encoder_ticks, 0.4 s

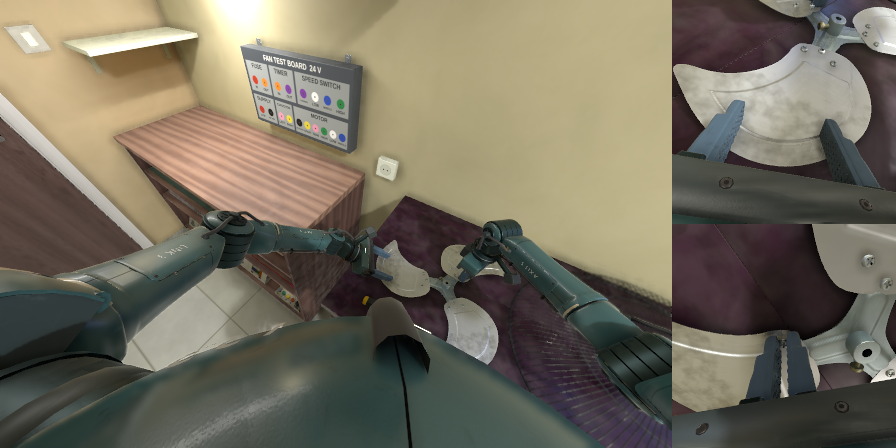R joints 40 32 -48 63 -131 80 154, 512 -301 771, 0 -1 -100, -71 71 0, 8. L joints 58 9 -110 46 -9 29 -111, 503 -67 768, 12 -82 -55, -99 -14 0, 72. Torso joints 468. Base. Head 11 49. Camera 102 16 1394, 65 13 -75, 20 -98 0
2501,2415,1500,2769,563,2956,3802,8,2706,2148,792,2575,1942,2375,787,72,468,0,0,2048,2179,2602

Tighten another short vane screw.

2504,2411,1499,2760,562,2954,3799,23,2696,2130,774,2541,1935,2378,795,73,467,0,0,2048,2179,2600
